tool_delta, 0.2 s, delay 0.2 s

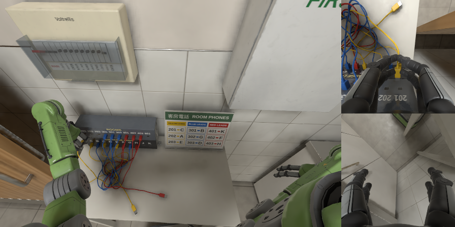R 535 670 189, 0 100 0, -72 0 69, 126, tips 18 -74 147, 18 74 147, -18 74 147, -18 -74 147. L -459 664 371, 1 100 -3, -100 1 7, 0, tips 18 3 147, 18 -6 148, -18 -13 146, -18 11 146. Base. Camera 1651, 0 75 66, 100 0 0

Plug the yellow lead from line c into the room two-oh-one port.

R500500500 L482506497499499500500t500469478i500546463m500542471r500457470
